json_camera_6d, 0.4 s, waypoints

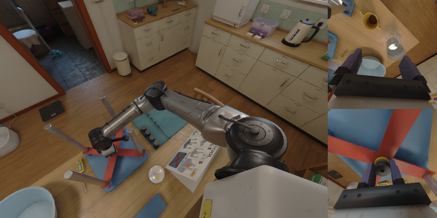R -287 230 699, 0 58 82, 49 71 -50, 36. L -311 534 232, 0 58 81, -38 75 -54, 94. Base. Camera 808, 0 -58 -81
{"right": {"position": [-0.287, 0.230, 0.699], "rotation": [0.872, -0.400, 0.281, 0.489, 0.712, -0.504], "gripper": 0.036}, "left": {"position": [-0.311, 0.534, 0.232], "rotation": [0.925, 0.311, -0.221, -0.381, 0.753, -0.536], "gripper": 0.094}, "base": [0.000, 0.000, 0.000]}

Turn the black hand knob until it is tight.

{"right": {"position": [-0.287, 0.230, 0.700], "rotation": [0.917, -0.326, 0.229, 0.398, 0.749, -0.530], "gripper": 0.027}, "left": {"position": [-0.311, 0.534, 0.232], "rotation": [0.924, 0.310, -0.221, -0.381, 0.753, -0.536], "gripper": 0.094}, "base": [0.000, 0.000, 0.000]}
